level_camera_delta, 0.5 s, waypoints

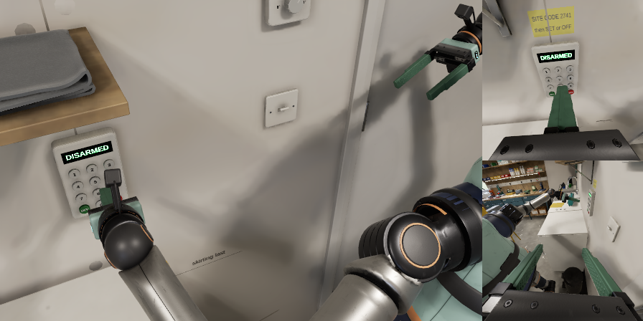R 354 503 865, -77 39 -50, -46 20 86, 80. L -251 601 655, -39 34 86, 91 0 41, 0. Camera 1752, 0 62 78, 100 1 0

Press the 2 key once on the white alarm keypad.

R500500500 L483503523500499500500
